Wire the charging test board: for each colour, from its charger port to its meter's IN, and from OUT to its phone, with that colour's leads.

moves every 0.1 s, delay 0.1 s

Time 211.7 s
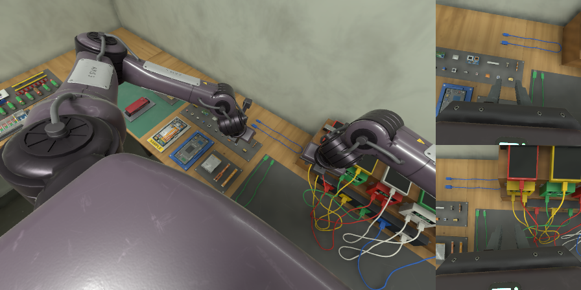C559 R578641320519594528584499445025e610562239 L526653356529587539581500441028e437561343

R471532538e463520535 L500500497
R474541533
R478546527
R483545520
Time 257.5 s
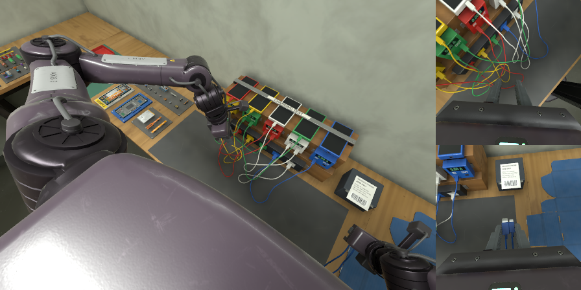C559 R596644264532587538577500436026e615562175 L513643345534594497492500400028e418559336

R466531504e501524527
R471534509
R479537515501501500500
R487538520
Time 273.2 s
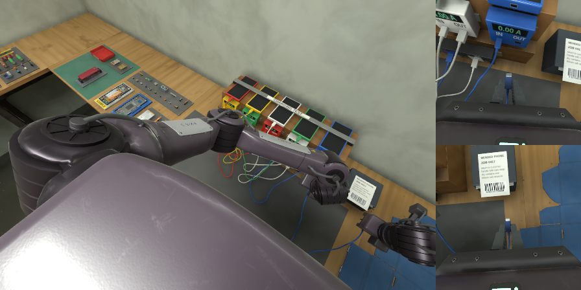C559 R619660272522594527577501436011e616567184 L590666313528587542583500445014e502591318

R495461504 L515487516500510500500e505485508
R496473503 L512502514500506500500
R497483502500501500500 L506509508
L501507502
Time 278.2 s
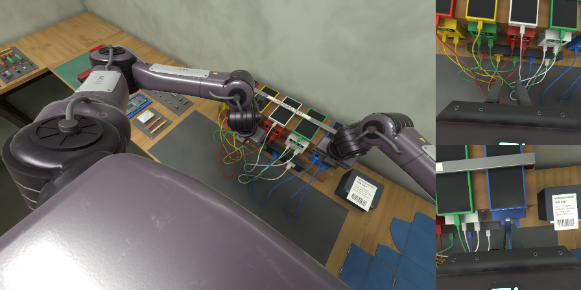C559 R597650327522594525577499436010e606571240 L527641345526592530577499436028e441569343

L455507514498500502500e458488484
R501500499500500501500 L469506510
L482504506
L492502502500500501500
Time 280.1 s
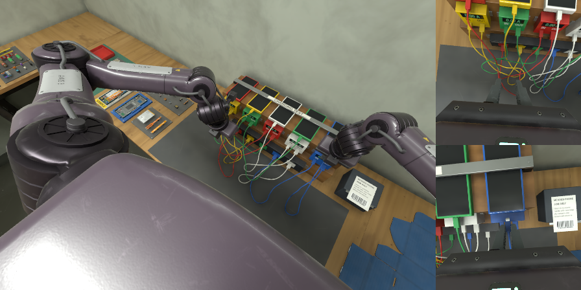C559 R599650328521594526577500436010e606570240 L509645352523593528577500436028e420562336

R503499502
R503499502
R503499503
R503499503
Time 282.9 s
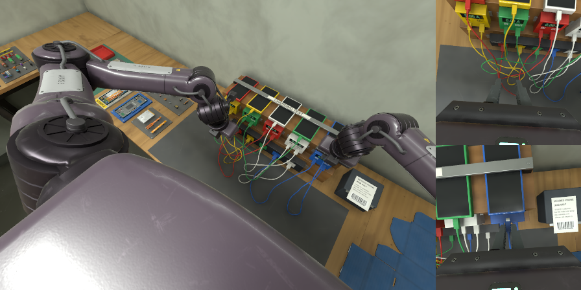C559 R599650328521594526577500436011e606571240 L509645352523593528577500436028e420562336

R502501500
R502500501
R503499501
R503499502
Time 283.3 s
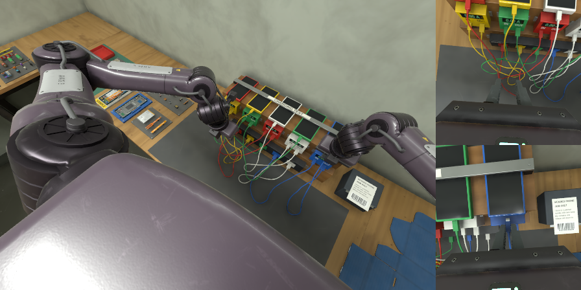C559 R600650329521594526577500436011e606571240 L509645352523593528577500436028e420562336

R503499503
R503499503
R504498504
R506499506
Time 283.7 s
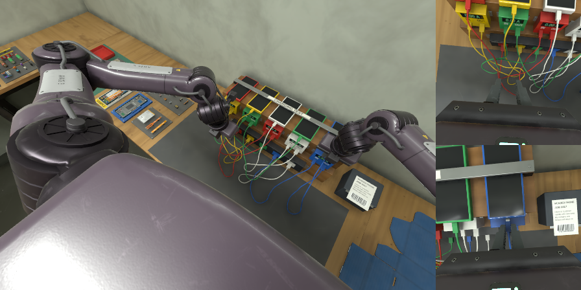C559 R601650330521595525577500436011e605571242 L509644352523593528577500436028e421562336

R507499508
R509499509
R510499511
hold
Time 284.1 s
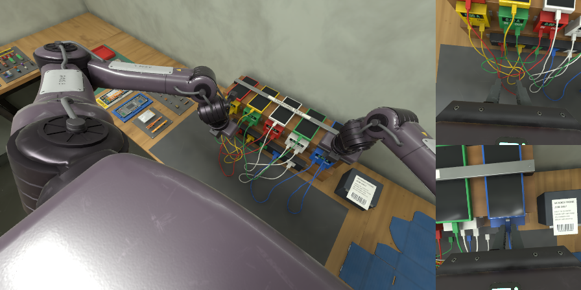C559 R602650332520595523577499437010e605571245 L510644353523593528577500436028e422562338

hold
R505499505
R501499500504501499500e507499491
R498499497
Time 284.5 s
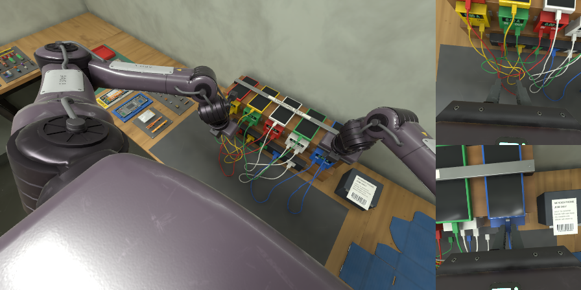C559 R602650331520595524577500436010e605571244 L510645353523593528577500436028e422562337

R496499495
R495498493
R495498493
hold
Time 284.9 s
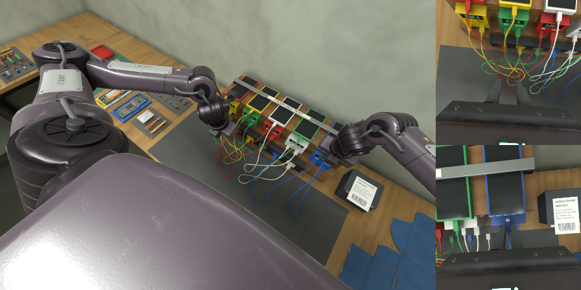C559 R599650328521594526577501436010e606571240 L509644352523593528577500436028e420562335

R500499497
hold
hold
hold
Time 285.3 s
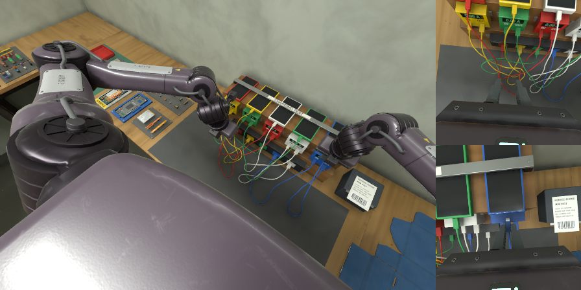C559 R599650328521594526577501436010e606571240 L509644352523593528577500436028e420562336

hold
R500498499
R501497499500500499500
R502496500
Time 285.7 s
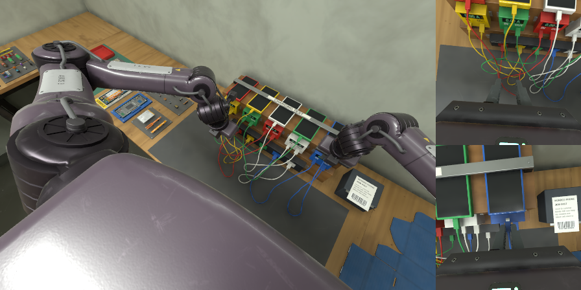C559 R599650328521594526577501436010e606571240 L509644352523593528577500436028e420562336

hold
R502499501
R502499502
R503499502
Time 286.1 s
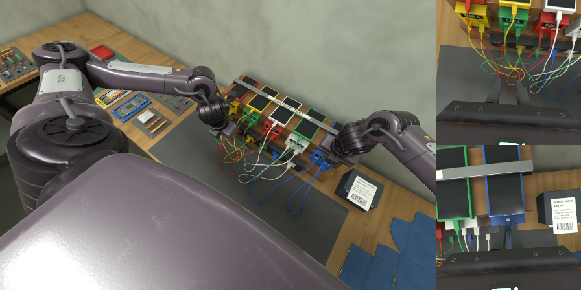C559 R600649329522594526577500436010e606570241 L509644352523593528577500436028e420562336

R503499502
R503499502
R504499504
R505499505
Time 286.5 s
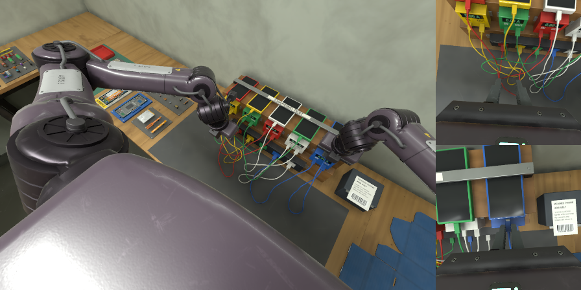C559 R601649330521595525577500436011e605570242 L509644352523593528577500436028e420562336

R507499506502500499500
R508499507
R508499507
R507498506
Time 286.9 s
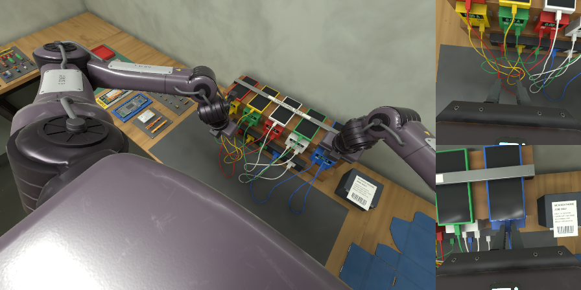C559 R602649332520595525577500437011e605570244 L510644352523593528577500436028e421562337

hold
hold
R503498501502500498511
R501498498
R500498497502500499500
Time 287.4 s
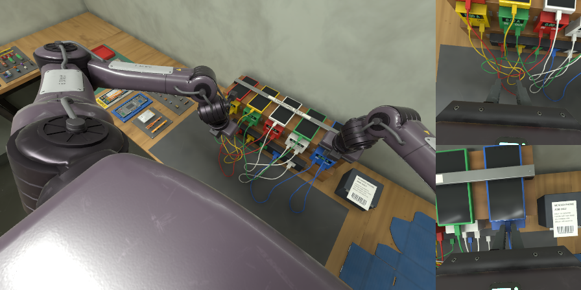C559 R602649332521595525577500436011e605570244 L510644352523593528577500436028e421562337

R499497497
R495490494
R490480492501500499500
R479469491503500498500e504490499
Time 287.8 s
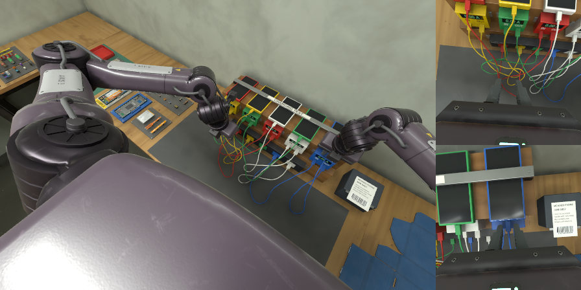C559 R601648330521594526577500436022e605570241 L509644352523593528577500436028e420562335

R468461490504501497500e503481504
R460458492504501496500e500467513
R454461494504500497518e493458521
R456467495502500498500e488453524
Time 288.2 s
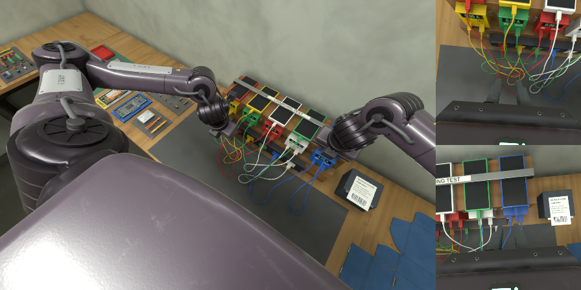C559 R588632328525592531577500436022e607561243 L509645352523593528577500436028e420562336

R463473495e485459522
R475481496e488481515
R486489497e493500509
R495496498e497506505
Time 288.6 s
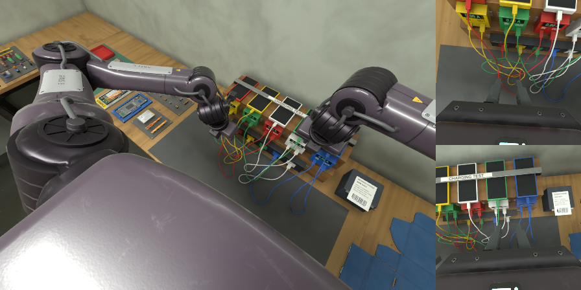C559 R573620326528590533577500436034e603546250 L510645352523593528577499436028e421562336

R499498499
hold
hold
hold
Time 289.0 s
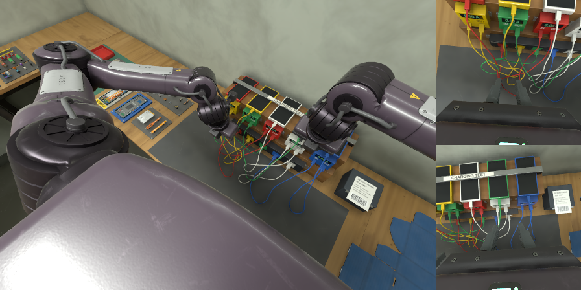C559 R571620326527591533577500436040e602547251 L510645352523593528577500436028e420562336

hold
hold
hold
hold
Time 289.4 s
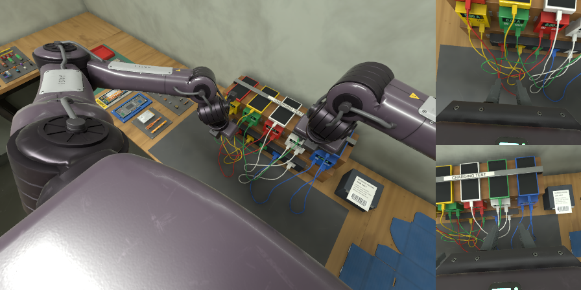C559 R571620326527591533577500436040e602547251 L510645352523593528577500436028e421562336

hold
hold
hold
hold
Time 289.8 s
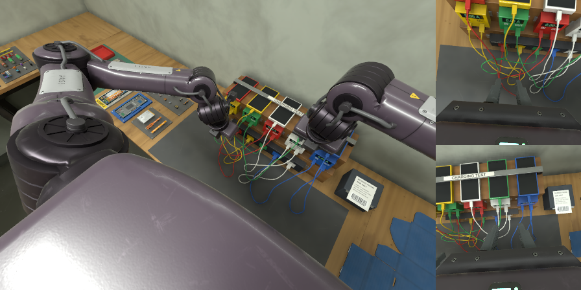C559 R571620326527591533577500436040e602547251 L509645352523593528577500436028e421562336

hold
hold
hold
hold
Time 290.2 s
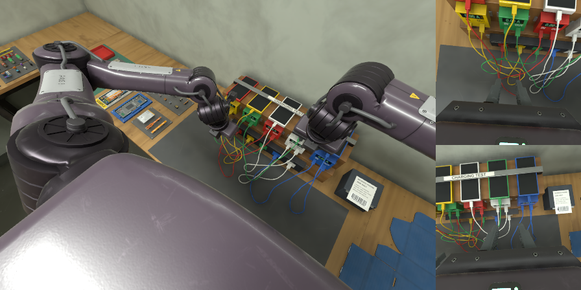C559 R571620326527591533577500436040e602547251 L509645352523593528577500436028e421562336

done
